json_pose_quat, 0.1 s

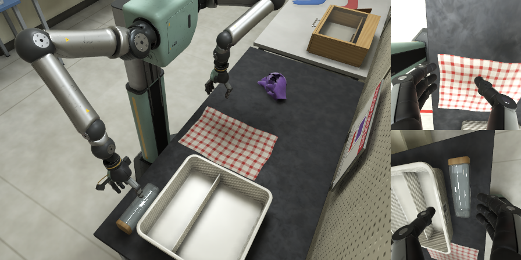R 269 -587 166, 28 0 -96, -96 3 -28, 82, tips 0 -51 145, 23 49 146, 0 49 146, -23 49 146. L 291 87 152, 1 1 -100, 100 0 1, 74, tips 0 46 145, 23 -45 147, 0 -45 147, -23 -45 147. Base. Camera 757 -920 1147, -33 56 -76, 86 52 0
{"right": {"position": [0.269, -0.587, 0.166], "rotation": [0.103, -0.690, 0.710, -0.099], "gripper": 0.082, "thumb": [0.000, -0.051, 0.145], "index": [0.023, 0.049, 0.146], "middle": [0.000, 0.049, 0.146], "ring": [-0.023, 0.049, 0.146]}, "left": {"position": [0.291, 0.087, 0.152], "rotation": [0.000, -0.706, -0.709, -0.004], "gripper": 0.074, "thumb": [0.000, 0.046, 0.145], "index": [0.023, -0.045, 0.147], "middle": [0.000, -0.045, 0.147], "ring": [-0.023, -0.045, 0.147]}, "base": [0.000, 0.000, 0.000]}

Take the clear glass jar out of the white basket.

{"right": {"position": [0.266, -0.590, 0.138], "rotation": [0.106, -0.701, 0.698, -0.100], "thumb": [0.000, -0.051, 0.144]}, "left": {"position": [0.291, 0.087, 0.137], "rotation": [0.001, -0.704, -0.710, -0.005], "gripper": 0.075, "thumb": [0.000, 0.047, 0.145]}}
